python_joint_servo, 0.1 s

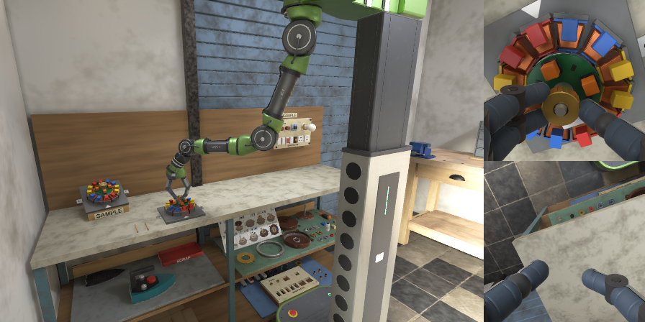R joints 43 -7 138 -35 -106 -137, 268 -477 319, 0 0 -100, 24 97 0, 66, tips 0 -21 146, 12 104 128, -12 21 147. L joints 46 13 74 -12 -52 -160, 432 606 85, -3 -4 -100, 48 88 -5, 21, tips 0 19 145, 12 -20 147, -12 -19 147. Torso joints 801. Base. Camera -700 905 519, 85 -48 -23, -49 -87 -1
right.servo_j([0.752, -0.117, 2.404, -0.617, -1.844, -2.383])
right.gripper.move(0.066)
right.move_thumb(0.000, -0.021, 0.146)
right.move_index(0.012, 0.104, 0.128)
right.move_middle(-0.012, 0.021, 0.147)
left.servo_j([0.801, 0.232, 1.288, -0.211, -0.901, -2.790])
left.gripper.move(0.021)
left.move_thumb(0.000, 0.019, 0.145)
left.move_index(0.012, -0.020, 0.147)
left.move_middle(-0.012, -0.019, 0.147)
torso.move(0.801)
base.move(0.000, 0.000, 0.000)

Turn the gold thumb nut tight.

left.servo_j([0.810, 0.223, 1.299, -0.145, -0.876, -2.905])
left.gripper.move(0.006)
left.move_thumb(0.000, 0.012, 0.143)
left.move_index(0.012, -0.012, 0.145)
left.move_middle(-0.012, -0.013, 0.145)
